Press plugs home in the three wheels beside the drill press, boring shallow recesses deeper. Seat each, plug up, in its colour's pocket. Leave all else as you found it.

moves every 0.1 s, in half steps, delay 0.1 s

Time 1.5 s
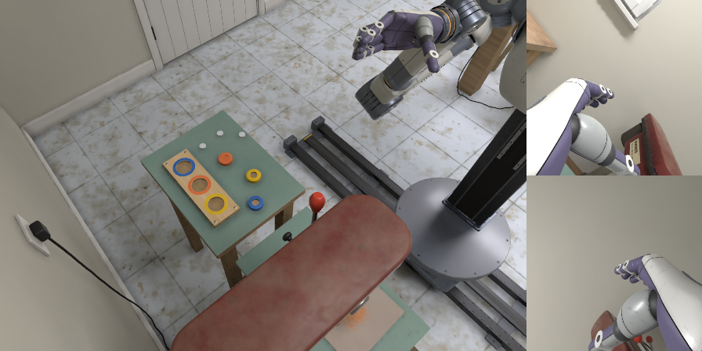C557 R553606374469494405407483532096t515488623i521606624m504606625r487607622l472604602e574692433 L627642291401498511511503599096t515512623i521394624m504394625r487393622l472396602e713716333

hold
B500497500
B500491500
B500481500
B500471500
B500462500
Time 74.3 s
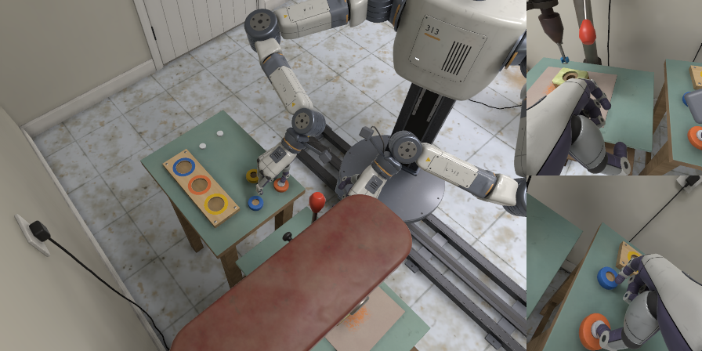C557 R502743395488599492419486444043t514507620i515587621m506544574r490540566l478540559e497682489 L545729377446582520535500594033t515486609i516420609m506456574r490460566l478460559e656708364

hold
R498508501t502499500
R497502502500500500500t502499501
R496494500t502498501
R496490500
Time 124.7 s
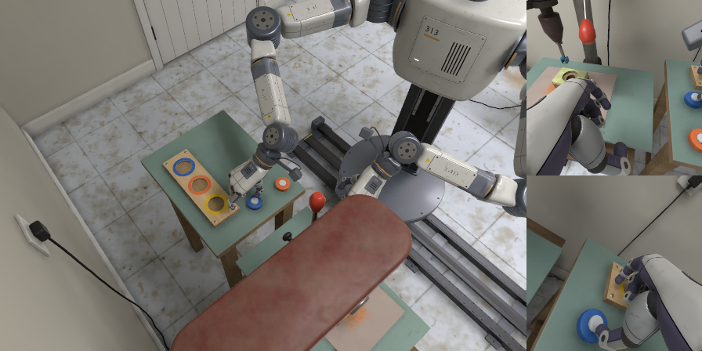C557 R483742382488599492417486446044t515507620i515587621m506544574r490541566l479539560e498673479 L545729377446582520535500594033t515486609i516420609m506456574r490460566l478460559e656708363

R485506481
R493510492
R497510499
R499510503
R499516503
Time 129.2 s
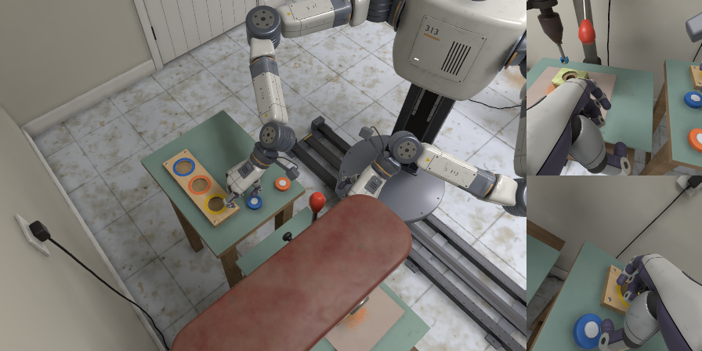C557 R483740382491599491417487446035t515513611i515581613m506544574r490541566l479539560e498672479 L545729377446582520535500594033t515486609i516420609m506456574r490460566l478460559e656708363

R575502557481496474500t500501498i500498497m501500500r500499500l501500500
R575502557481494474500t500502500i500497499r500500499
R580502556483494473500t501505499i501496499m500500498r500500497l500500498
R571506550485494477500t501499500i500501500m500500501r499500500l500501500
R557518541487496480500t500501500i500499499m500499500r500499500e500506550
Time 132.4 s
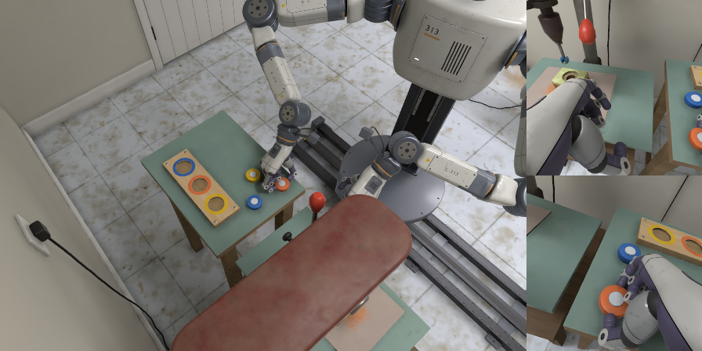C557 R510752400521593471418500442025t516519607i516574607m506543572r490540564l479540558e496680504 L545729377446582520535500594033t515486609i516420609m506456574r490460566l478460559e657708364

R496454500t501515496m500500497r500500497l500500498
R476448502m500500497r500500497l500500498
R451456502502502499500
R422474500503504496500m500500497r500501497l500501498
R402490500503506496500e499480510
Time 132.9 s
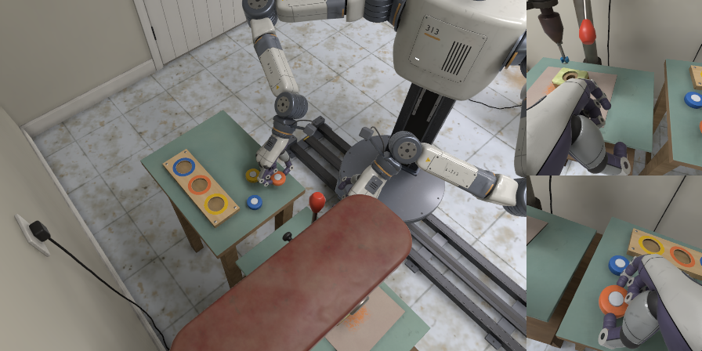C557 R507743401521593471418500442025t516519607i516574607m506544567r490540560l479540554e495675507 L545729377446582520535500594033t515486609i516420609m506456574r490460566l478460559e657708364

R394500502503506496500m500500497l500501498e498480505
R392498503503506496500
R392498503503506496500t502515495m500501498r499501499l500501498
R394498502503506496500
R391498501503506496500
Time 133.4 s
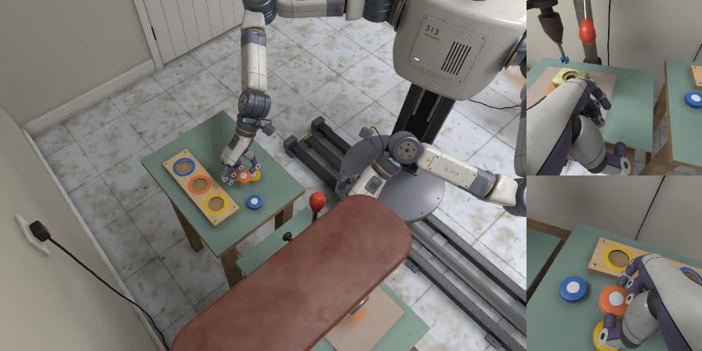C557 R482741401523593472416505446025t516519607i516574607m506544563r490541557l478541552e495671508 L545729377446582520535500594033t515486609i516420609m506456574r490460566l478460559e656708364

R393498500501506497500m500501500r500501499
R400504501502506499500
R414508502502504499500
R446510502
R479508500500502500500
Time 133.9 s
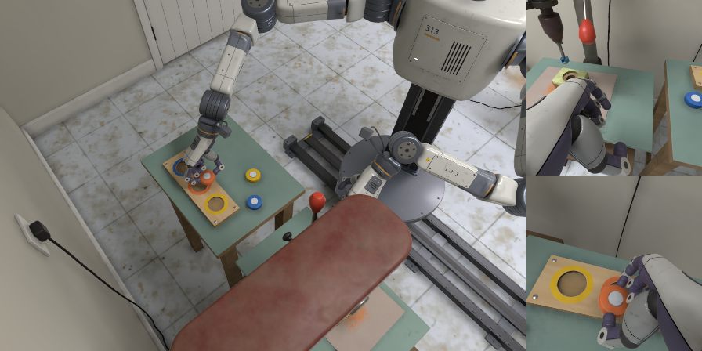C557 R453741401525593473413508451025t517519607i516574607m506545563r490542556l478542551e495673500 L545729377446582520535500594033t515486609i516420609m506456574r490460566l478460559e656708364

hold
hold
hold
hold
R492516498e500500488
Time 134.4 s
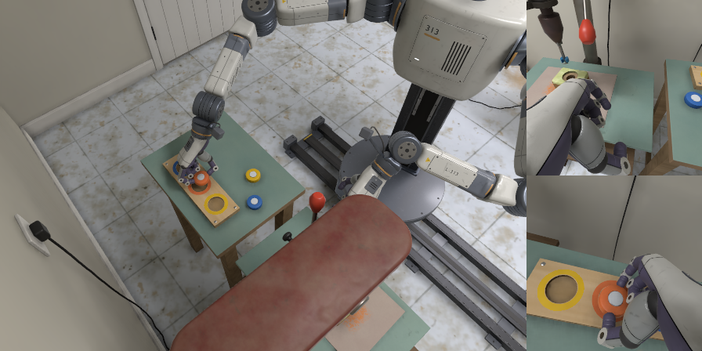C557 R451742401524593472413508452025t517519607i516574607m506545563r490542556l478542551e495674499 L545729377446582520535500594033t515486609i516420609m506456574r490460566l478460559e656708364

R485528494
R486526492
R493516495
R496508497
R497506499
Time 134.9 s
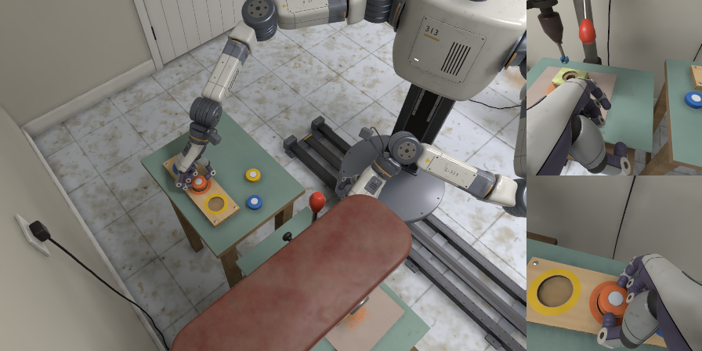C557 R448747400524593472413509452025t517519607i516574607m506545563r490542556l478542551e495675495 L545729377446582520535500594033t515486609i516420609m506456574r490460566l478460559e656708363

R497508499498500505500
R500508500496500509500
R502508503495500512500
R504504503494500510500
hold
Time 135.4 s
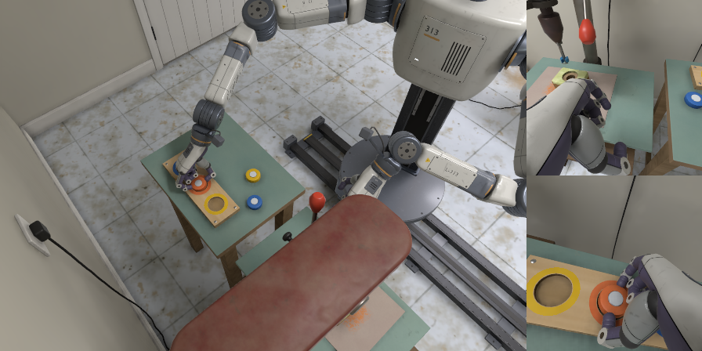C557 R448749400519593470413503451025t517519607i516574607m506545563r490542556l478542551e495676496 L545729377446582520535500594033t515486609i516420609m506456574r490460566l478460559e656708363

hold
R500502500
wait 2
R500500500t499507498i501492498
R500498500t499500500i500499500
R500496500t500498500i500502500
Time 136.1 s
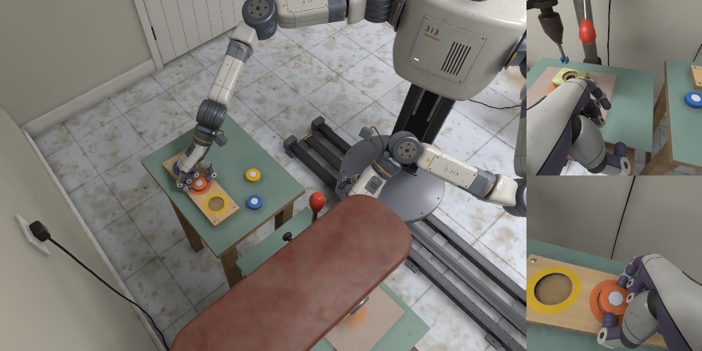C557 R448749400517593469413500451025t517519607i516574607m506545563r490542556l478542551e495676497 L545729377446582520535500594033t515486609i516420609m506456574r490460566l478460559e656708363

R500492500t500496500i500504500
R500482500t499494502i499506503m500499503r500499502l500499501
R504474500m500499506r500497503l501498505
R524468505t499498501i499502501r500499506l500499504
R550468511m500500506l501498504
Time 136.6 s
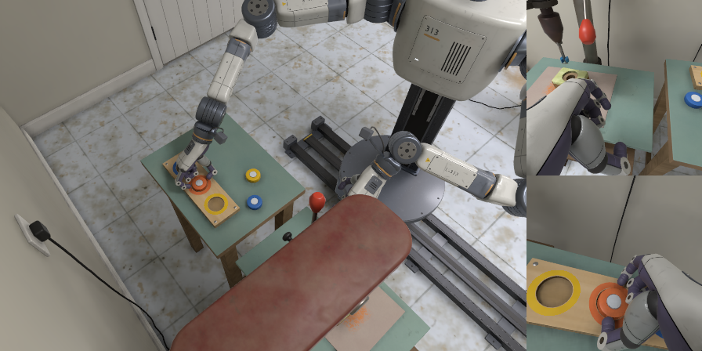C557 R448746400517593469413500451034t516513609i516580610m506544565r490541558l478541552e495675499 L545729377446582520535500594033t515486609i516420609m506456574r490460566l478460559e656708363

R580476517m500500505r500500503l500499505
R604490522t500501500m500499505r500500502
R614498523500502500500r500500502e503490546
R613502522r500500502e505498541
R610506521r500500502l501500501e504502528
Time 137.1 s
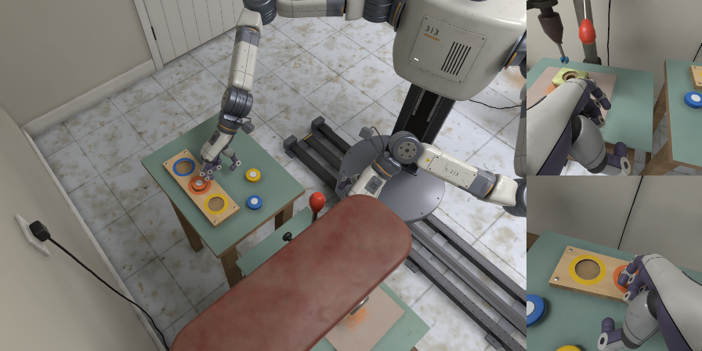C557 R469741405516594469412499452033t515514609i515580609m506543574r490540563l478539559e495672510 L545729377446582520535500594033t515486609i516420609m506456574r490460566l478460559e656708363

R594510521r500500502
R558510513
R523510503
hold
hold
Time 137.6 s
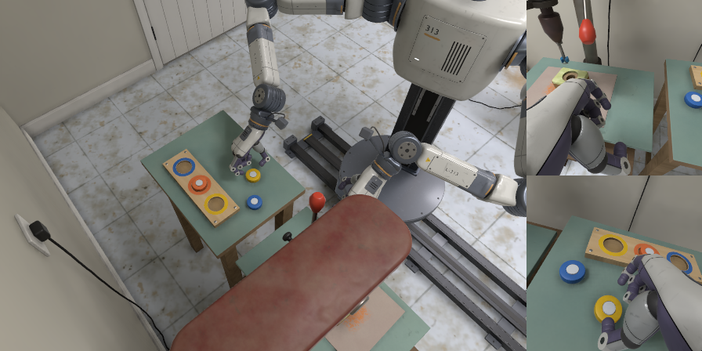C557 R487742409516594469412499453032t515514609i515580609m506543574r490540566l479539560e496673515 L545729377446582520535500594033t515486609i516420609m506456574r490460566l478460559e656708363

hold
hold
R500514500
R500530500
R500538500
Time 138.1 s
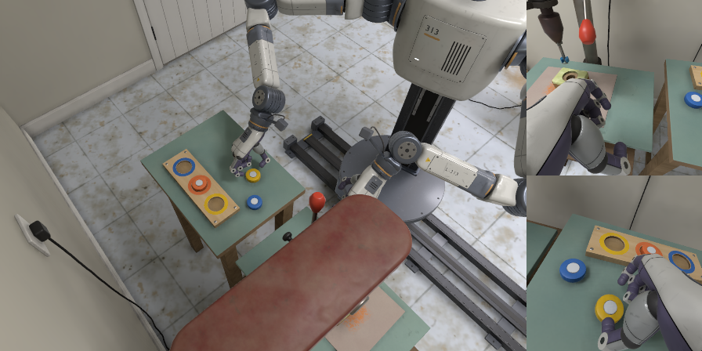C557 R488744408517594469412500452032t515514609i515580609m506543574r490540566l479539560e496673515 L545729377446582520535500594033t515486609i516420609m506456574r490460566l478460559e656708363

R500534500
R500526500
R500516500
R500508500
hold
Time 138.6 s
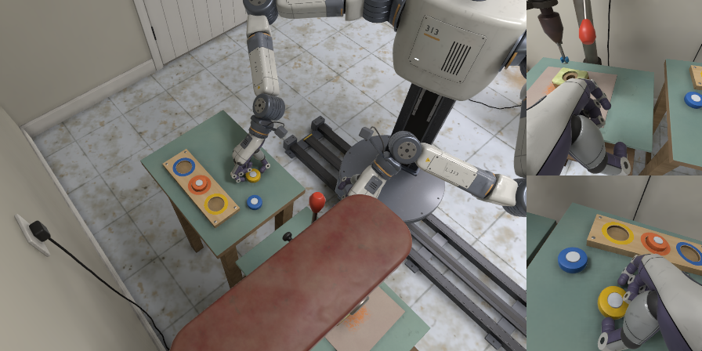C557 R488752408517594469412500452032t515514609i515580609m506543574r490540566l479539560e496676513 L545729377446582520535500594033t515486609i516420609m506456574r490460566l478460559e656708363

hold
Rt501504497i501495498
Rt501505497
Ri501495499
Rt501505500i501495500
Rt500502500i500497499
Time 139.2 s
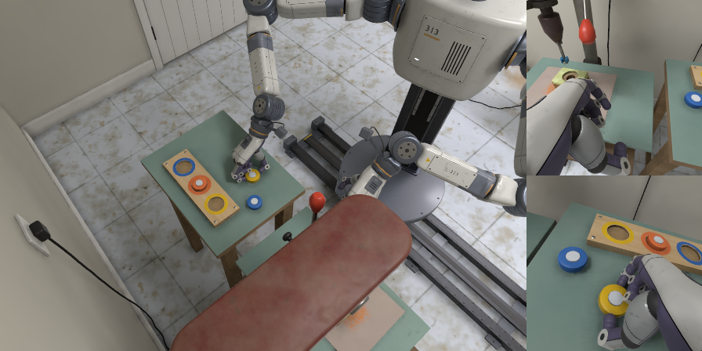C557 R487752408517594469412500452026t516518606i516576608m506543574r490540566l479539560e496676513 L545729377446582520535500594033t515486609i516420609m506456574r490460566l478460559e656708363

Rt500508498i501492497m500500498r500500498l500500498
Rt501513496i502487495m500500497r500500497l501500497
Rt501514496i502487495m500500497
R500498500t501515496i502486495m500500497r500500497l501501497
R500478500m500500497r500500497
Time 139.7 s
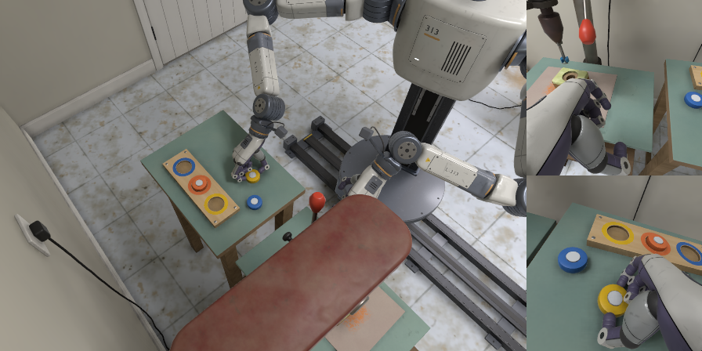C557 R487751408517594469412500452024t517519607i516574607m506543571r490540563l479539557e496676513 L545729377446582520535500594033t515486609i516420609m506456574r490460566l478460559e656708363

R499458498m500500497l500500497
R486448487499500498500m500500497r500500497l500500498
R472454474501500497500
R453470453502500495500m500500497r500501497l500501498e494482456
R438488438503500494500
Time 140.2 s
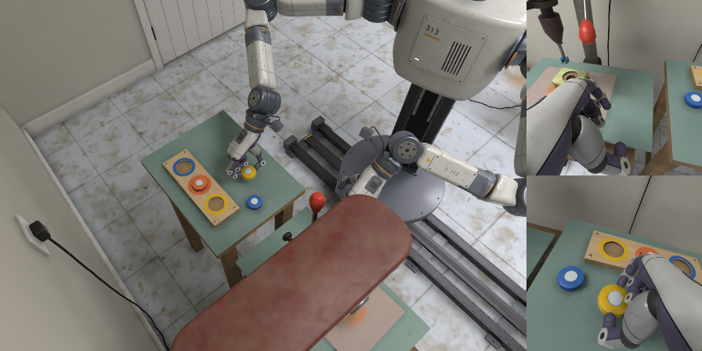C557 R485742406518593469412501452024t516519607i516574607m506543567r490540559l479539554e496673513 L545729377446582520535500594033t515486609i516420609m506456574r490460566l478460559e656708363

R429496430503500494500
R429500430503502494500m500501498r499501499l500501498
R436502435504502495500
R444506444503500496500
R464508465i502486496m500501499r500501499l500501499
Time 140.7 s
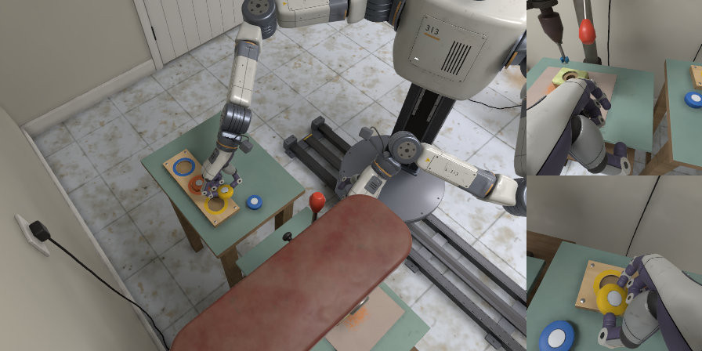C557 R467741388524593472412508453025t516520607i516574607m506544564r490541557l478541551e495673494 L545729377446582520535500594033t515486609i516420609m506456574r490460566l478460559e656708364

R483508486e502498476
Re500498496
R501500502
hold
hold
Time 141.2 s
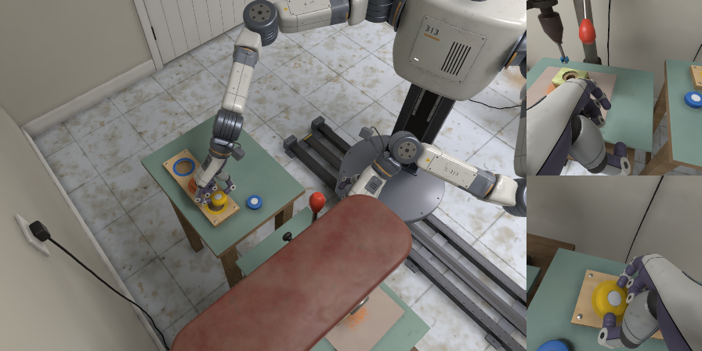C557 R464742385524593472412508453025t516520607i516574608m506545563r490542556l478542550e496674488 L545729377446582520535500594033t515486609i516420609m506456574r490460566l478460559e656708364

hold
R492516498
R484528495502500499500
R485528494
R491516496
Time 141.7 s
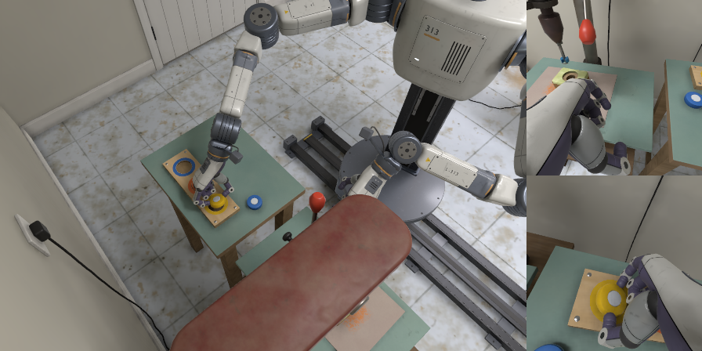C557 R462746384524593473412509453025t516520607i516574608m506545563r490542556l478542550e496675486 L545729377446582520535500594033t515486609i516420609m506456574r490460566l478460559e656708363

R496508497
R495506498
R497508499497500506500
R498510501494500510500
R502510503494500510500
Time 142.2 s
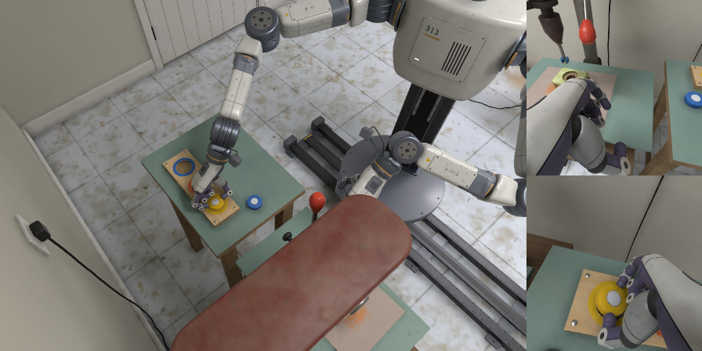C557 R461748384522593471412506452025t517519607i516574608m506545563r490542556l478542550e497677484 L545729377446582520535500594033t515486609i516420609m506456574r490460566l478460559e656708363

R502510503496500509500
hold
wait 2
R500504500
R500500500
R503500496e501492497
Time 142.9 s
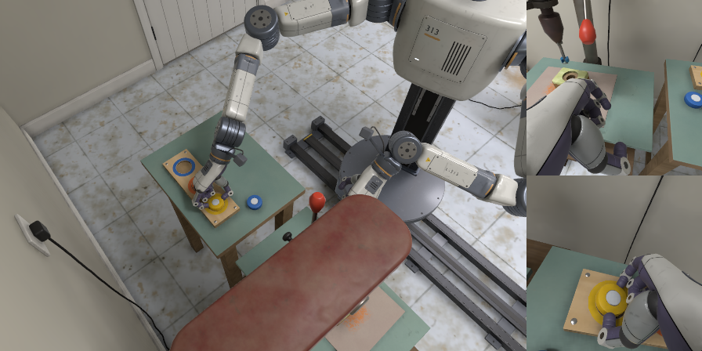C557 R461748384517593469412500452025t517519607i516574608m506545563r490542556l478542550e496677487 L545729377446582520535500594033t515486609i516420609m506456574r490460566l478460559e656708363

R505502493
hold
R501506497
R500508500
R499508503
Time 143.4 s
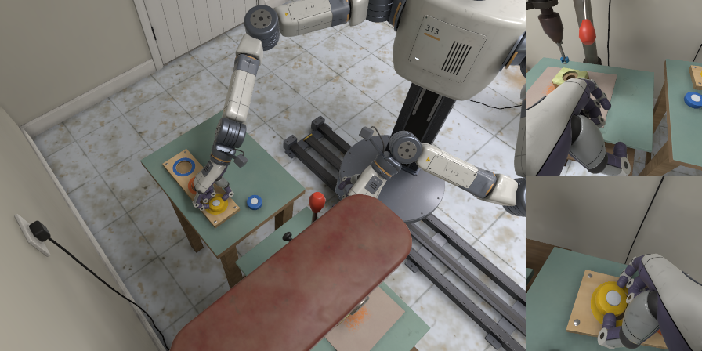C557 R462748383517593469412500452025t517519607i516574608m506545563r490542556l478542550e497676486 L545729377446582520535500594033t515486609i516420609m506456574r490460566l478460559e656708364

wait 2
R500504500
R500500500
R502500499
R503502498
R503504498
R503506498
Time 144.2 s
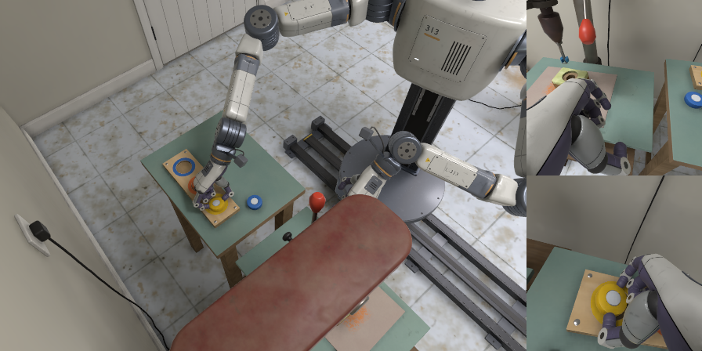C557 R462748383517594469412500452025t517519607i516574608m506545563r490542556l478542550e497676486 L545729377446582520535500594033t515486609i516420609m506456574r490460566l478460559e656708364

R502508499
R500508500500500500500
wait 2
R500504500
R500500500
R499500503
R497502504
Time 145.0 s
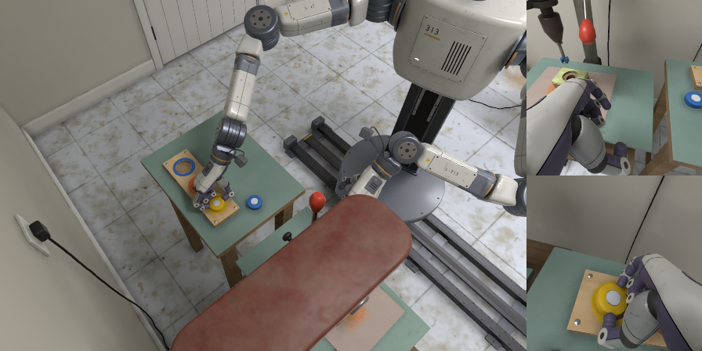C557 R462748383517593469412500452025t517519607i516574608m506545563r490542556l478542550e497677486 L545729377446582520535500594033t515486609i516420609m506456574r490460566l478460559e657708364

R497504504
R498506501
hold
R500508500
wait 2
R498502501
R497498504
R497498506503500501500
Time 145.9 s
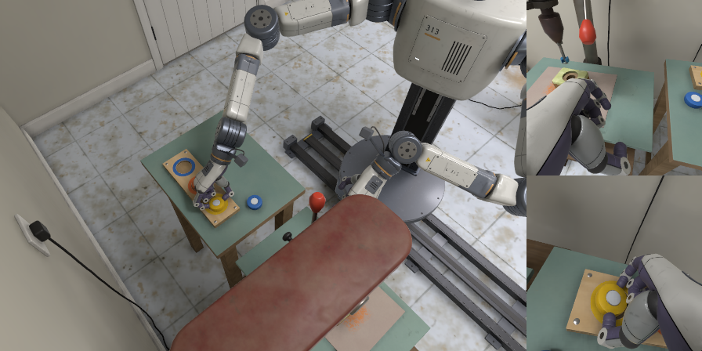C557 R462748383517593469412500452025t517519607i516574608m506545563r490542556l478542550e497677486 L545729377446582520535500594033t515486609i516420609m506456574r490460566l478460559e657708364

R495498507504500503500
R496500505506500503500
R498502501509500504500
R501506497507500505500
R501506497505500504500
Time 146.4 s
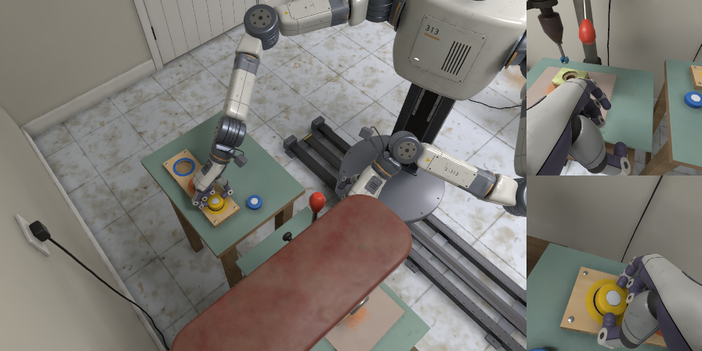C557 R461748385515595473412501452025t517519607i516574608m506545563r490542556l478542550e496676486 L545729377446582520535500594033t515486609i516420609m506456574r490460566l478460559e656708364

R500506500504500503500
R500504500
hold
hold
R500500500t500508498i501493498
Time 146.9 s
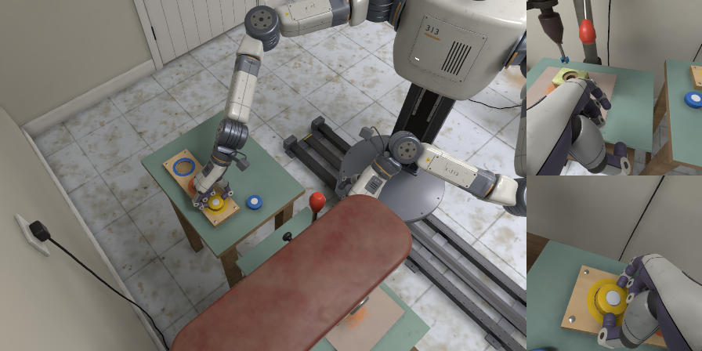C557 R461749385513596476412500452025t517519607i516574608m506545563r490542556l478542550e497676484 L545729377446582520535500594033t515486609i516420609m506456574r490460566l478460559e656708364

R500498500t500501500i500499500
R500496500t500498500i500502500
R500492500t499495502i499504500
R500484500t499495503i499504500
R503474501
